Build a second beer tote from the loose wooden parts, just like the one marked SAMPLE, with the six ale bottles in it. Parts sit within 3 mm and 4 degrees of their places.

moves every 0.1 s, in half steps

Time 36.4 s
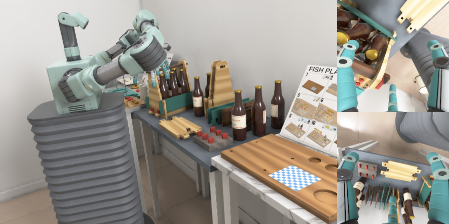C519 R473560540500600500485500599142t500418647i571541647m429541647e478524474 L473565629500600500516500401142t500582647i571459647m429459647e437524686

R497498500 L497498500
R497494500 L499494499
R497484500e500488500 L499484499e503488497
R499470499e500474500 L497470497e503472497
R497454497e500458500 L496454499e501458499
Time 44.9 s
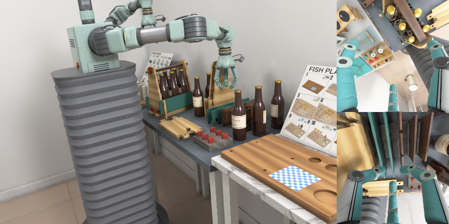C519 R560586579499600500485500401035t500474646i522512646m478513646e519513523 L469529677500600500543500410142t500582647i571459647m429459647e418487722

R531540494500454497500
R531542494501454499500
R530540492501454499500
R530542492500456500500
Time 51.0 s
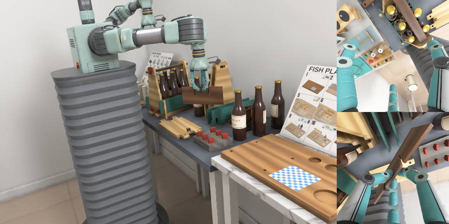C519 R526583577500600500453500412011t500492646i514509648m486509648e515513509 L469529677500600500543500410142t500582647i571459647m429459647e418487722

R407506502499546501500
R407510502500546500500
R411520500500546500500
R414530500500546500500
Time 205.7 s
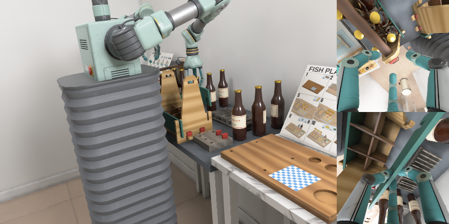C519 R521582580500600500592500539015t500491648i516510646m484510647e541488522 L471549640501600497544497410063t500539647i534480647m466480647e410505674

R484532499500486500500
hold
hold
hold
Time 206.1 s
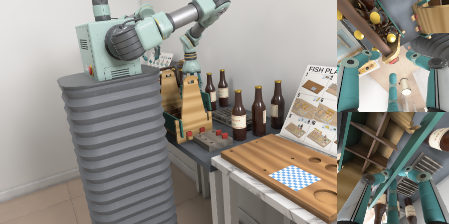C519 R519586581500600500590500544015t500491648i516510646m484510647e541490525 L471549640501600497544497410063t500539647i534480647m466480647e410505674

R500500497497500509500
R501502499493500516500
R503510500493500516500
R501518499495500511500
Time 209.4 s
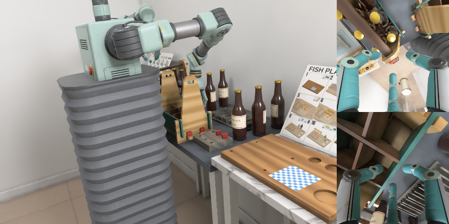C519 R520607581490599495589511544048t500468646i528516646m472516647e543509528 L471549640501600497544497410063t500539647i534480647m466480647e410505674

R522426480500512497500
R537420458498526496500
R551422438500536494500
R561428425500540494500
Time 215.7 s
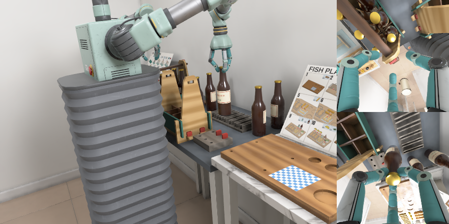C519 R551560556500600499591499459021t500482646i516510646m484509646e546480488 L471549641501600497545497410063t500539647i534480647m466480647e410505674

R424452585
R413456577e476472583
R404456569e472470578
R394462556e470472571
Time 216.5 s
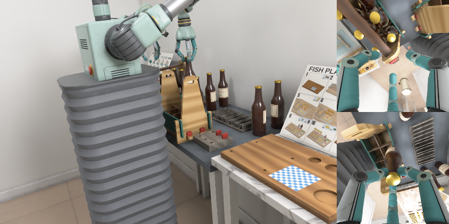C519 R513547579501600500591499459021t500482646i516510646m484509646e536470514 L471549640501600497544497410063t500539647i534480647m466480647e410505674

R376482517
R376486520
R382496519
R408514515
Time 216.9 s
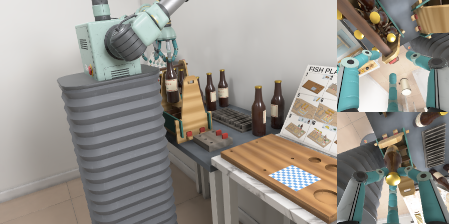C519 R493546583501600500591499459021t500482646i516510646m484509646e529467526 L471549640501600497544497410063t500539647i534480647m466480647e410505674

R441528510
R473524502
R491512497
hold
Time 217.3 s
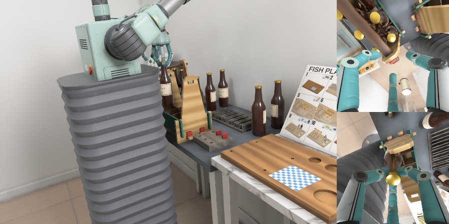C519 R486551585500600500591500459021t500482646i516510646m484509646e526469532 L471549640501600497544497410063t500539647i534480647m466480647e410505674

hold
hold
hold
hold
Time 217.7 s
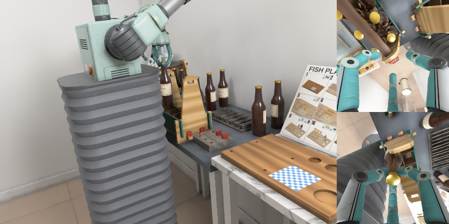C519 R486551585500600500591500459021t500482646i516510646m484509646e526469532 L471549640501600497544497410063t500539647i534480647m466480647e410505674

R498504496
R498518496
R498540496
R498556496
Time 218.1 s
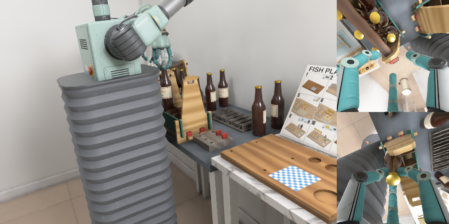C519 R486556585500600500591500459021t500482646i516510646m484509646e527471533 L471549640501600497544497410063t500539647i534480647m466480647e410505674

R498568496
R498572496
R498572496
R498566496
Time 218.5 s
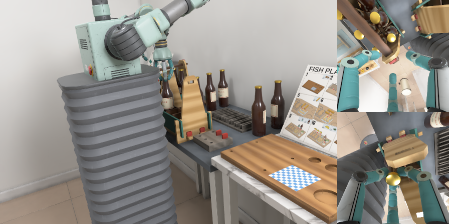C519 R486570585500600500591500459021t500482646i516510646m484509646e529480538 L471549641501600497544497410063t500539647i534480647m466480647e410505674

R497548494
R498530496
R498512496
hold
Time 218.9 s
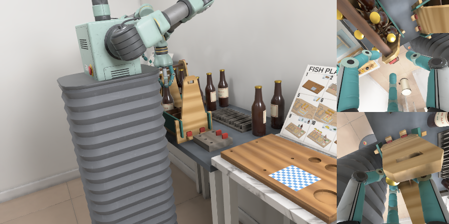C519 R486576585500600500591500459021t500482646i516510646m484509646e529485540 L471549640501600497544497410063t500539647i534480647m466480647e410505674

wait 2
R498500496t500522488i472485481m527483481
Rt500508497i490494495m510494495
Rt500499500i501500500m499500500
Rt500498500i502501500m498501500
Rt500497500i502501500m498501500
Rt500496500i503502500m497502500
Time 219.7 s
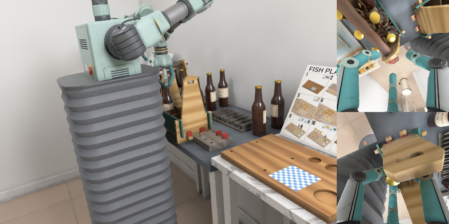C519 R486576584500600500591500459028t500478646i519511646m482511646e529485540 L471549640501600497544497410063t500539647i534480647m466480647e410505674

Rt500489500i509505500m490506500
Rt500491500i509505500m491505500
Ri506504500
hold
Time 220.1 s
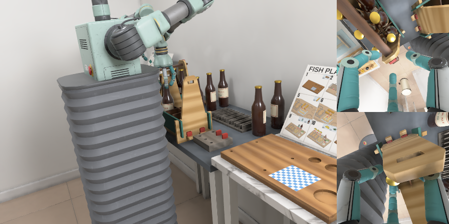C519 R486576584500600500591500459047t500469646i528516646m473516646e529485540 L471549640501600497544497410063t500539647i534480647m466480647e410505674

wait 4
R499494499
R499480499
R503460494
R525438485500502500500
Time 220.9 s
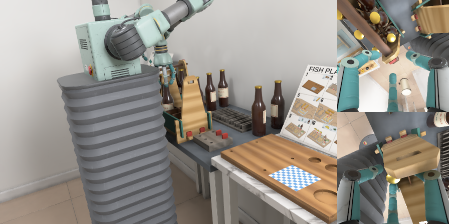C519 R486574585500600500591500459047t500469646i528516646m472516647e529483539 L471549640501600497544497410063t500539647i534480647m466480647e410505674

R552428472499504499500
R584444461500508500500
R607470455500510500500
R621494455500512500500
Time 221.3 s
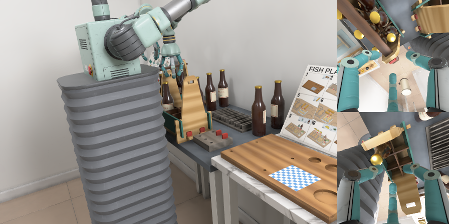C519 R499564579500600500589500455048t500469646i528516646m472516647e535477526 L471549640501600497544497410063t500539647i534480647m466480647e410505674

R625504456500512500500
R624506458500512500500
R622504456500512500500
R621502452500512497500
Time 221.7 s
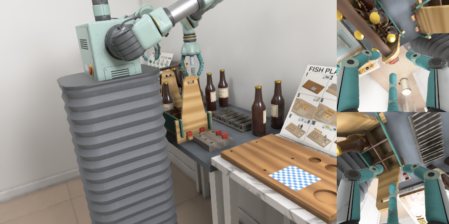C519 R522565572500600500586500449048t500469646i528516646m472516647e543479510 L471549640501600497545497411063t500539647i534480647m466480647e410505674

R621502447500512497500
R620504444501512499500
R618506441500512500500
R615510438500512500500
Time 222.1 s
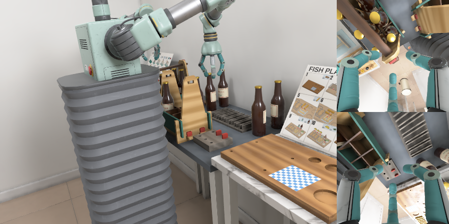C519 R544566562500600500582500442048t500469646i528516646m472516647e546482496 L471549640501600497545497410063t500539647i534480647m466480647e410505674

R613510437499512499500e510516449
R613512434500512497500e509518456
R613512434500512497500
R612514433501512499500
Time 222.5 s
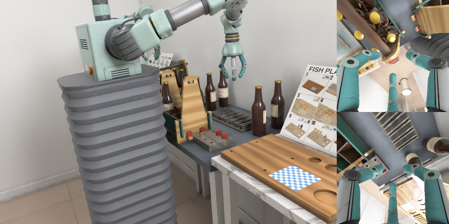C519 R563568552500600500578500437048t500469646i528516646m472516647e548485486 L471549640501600497544497410063t500539647i534480647m466480647e410505674

R609512435500512500500
R596510443500512500500
R575508456
R543504472
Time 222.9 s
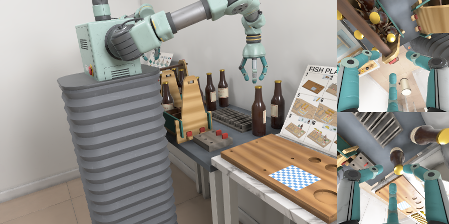C519 R582571541499600500573500431048t500469646i528516646m472516647e550490482 L471549640501600497545497410063t500539647i534480647m466480647e410505674

R515500487499502499500
R501498496
hold
R499498499501500499500
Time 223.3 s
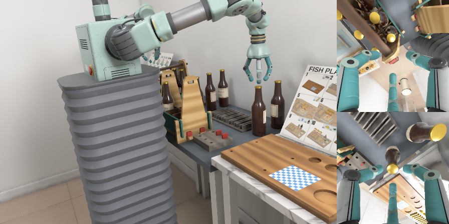C519 R586571539500600500572500430048t500469646i528516646m472516647e550490482 L471549640501600497544497410063t500539647i534480647m466480647e410505674

hold
hold
R497514497
R497532497
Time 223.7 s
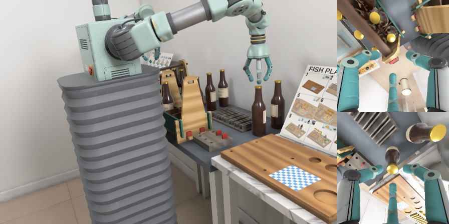C519 R586572539500600500572500430048t500469646i528516646m472516647e550491482 L471549640501600497544497410063t500539647i534480647m466480647e410505674

R497542497
R499538499
R499532499
R499526499
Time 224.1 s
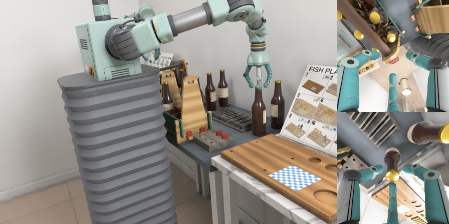C519 R586579539500600500572500430048t500469646i528516646m472516647e551495482 L471549640501600497544497410063t500539647i534480647m466480647e410505674

R497518497
hold
hold
hold
Rt500503500i497498500m503498500
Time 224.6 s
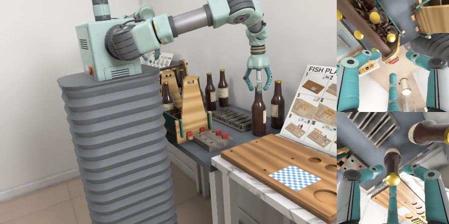C519 R586582539500600500572500430048t500469646i528516646m472516647e551497482 L471549640501600497544497410063t500539647i534480647m466480647e410505674

Rt500504500i496498500m504498500
Ri496498500m504498500
Rt500504500i496498500m504498500
Rt500504500i496497500m504498500
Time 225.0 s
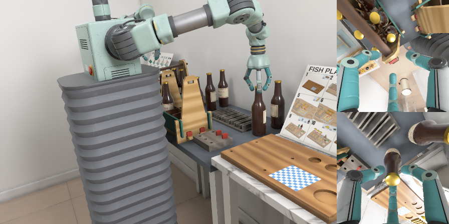C519 R586582539500600500572500430039t500473646i524514646m476514646e551497482 L471549640501600497544497410063t500539647i534480647m466480647e410505674

Rt500504500m504497500
Rt500504500i496497500m504497500
Rt500504500i496498500m504497500
Rt500504500i496498500m504498500
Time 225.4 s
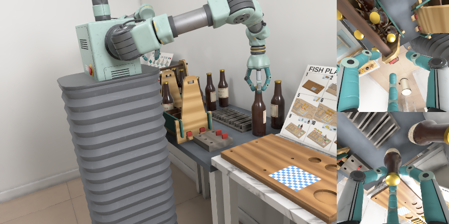C519 R586582539500600500572500430028t500478646i519511646m481511647e551497482 L471549640501600497544497410063t500539647i534480647m466480647e410505674

Rt500504500i496498500m501500500
Rt500499500i496498500
Rt500505498i493496497m509495496
Rt500516492i480488488m523487487
Rt500522488i475485482m528484481
Rt500520489m527484482
Rm526485483
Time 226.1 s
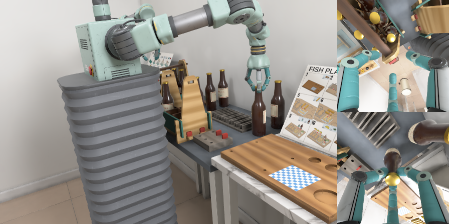C519 R586582539500600500572500430022t500481645i516509646m483510646e551497482 L471549640501600497544497410063t500539647i534480647m466480647e410505674

Ri476487484
hold
Rm526484483
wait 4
R497494500
hold
hold
hold
R496468499
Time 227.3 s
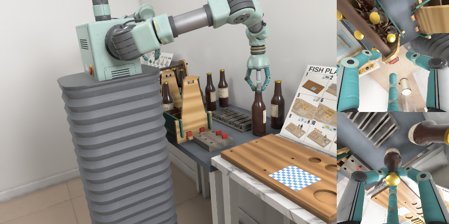C519 R586582539500600500572500430022t500481645i516509646m483510646e551497483 L471549640501600497544497410063t500539647i534480647m466480647e410505674

R489440503
R469418523t500521489i474486482m527483481
R444414544t500523487i471484479m530481478
R424424562t500526485i468483475m533480474
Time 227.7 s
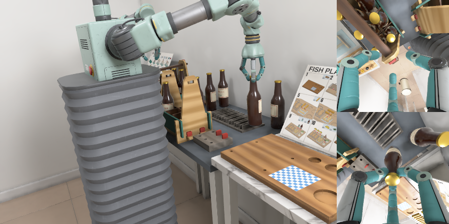C519 R581571543500600500572500430021t500481645i516509646m483509646e550489483 L471549640501600497545497410063t500539647i534480647m466480647e409505674

R415434571t500527484i467482474m535479472
R411446575
R411452575e484466563
R408456573e482466565
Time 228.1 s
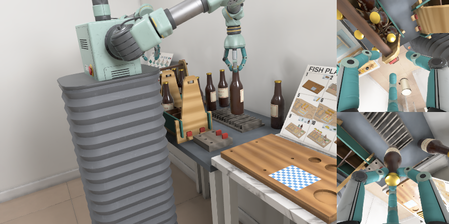C519 R566561557501600500572500431021t500481645i515509645m483509646e547482492 L471549640501600497544497410063t500539647i534480647m466480647e410505674

R404458569e479468563
R397458559e479470554
R391460545e478470546
R384460522e478466529
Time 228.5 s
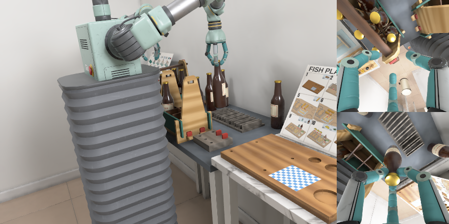C519 R545554570501600500572499430021t500481645i515509645m483509646e543475501 L471549641501600497545497410063t500539647i534480647m466480647e410505674

R381462503e479466516
R382464481e479464502
R383466466
R387468453
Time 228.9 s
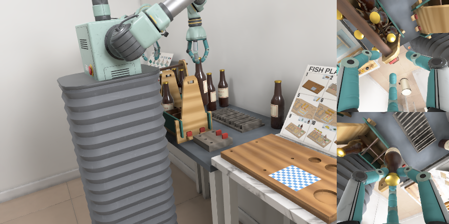C519 R524548567501600500572499430021t500481645i515509645m483509646e539468502 L471549640501600497544497410063t500539647i534480647m466480647e410505674

R388472443
R394480434
R402492431
R428512442
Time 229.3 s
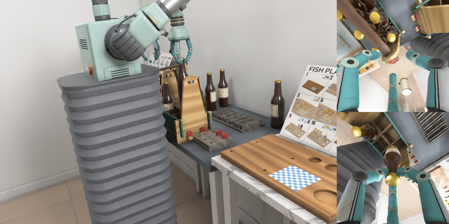C519 R505546556501600500572500430021t500481645i515509645m483509646e536463498 L471549640501600497544497410063t500539647i534480647m466480647e410505674

R454528459
R478526479
hold
R498500496
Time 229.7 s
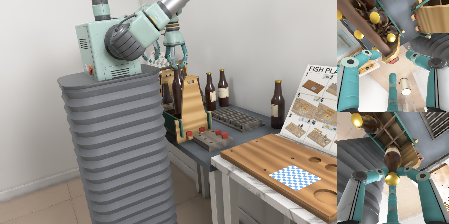C519 R501550553500600500572500430021t500481645i515509645m483509646e537465499 L471549640501600497544497410063t500539647i534480647m466480647e410505674

hold
hold
hold
hold
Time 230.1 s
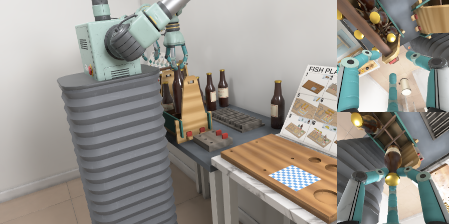C519 R501550552500600500572500430021t500481645i515509645m483509646e537465498 L471549640501600497544497410063t500539647i534480647m466480647e410505674

hold
R500496497
hold
R498496496
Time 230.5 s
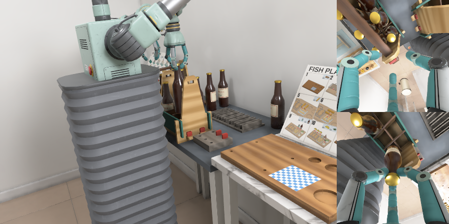C519 R502551553500600500572500430021t500481645i515509645m483509646e537465498 L471549640501600497544497410063t500539647i534480647m466480647e410505674

hold
hold
R500506494499500501500
R500518494
R500538494e512522517
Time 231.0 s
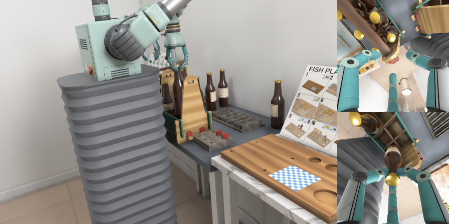C519 R502552552500600500572500430021t500481645i515509645m483509646e538466499 L471549640501600497544497410063t500539647i534480647m466480647e410505674

R498552496e513528524
R498566496e516540532
R498574496e518546534
R498574496
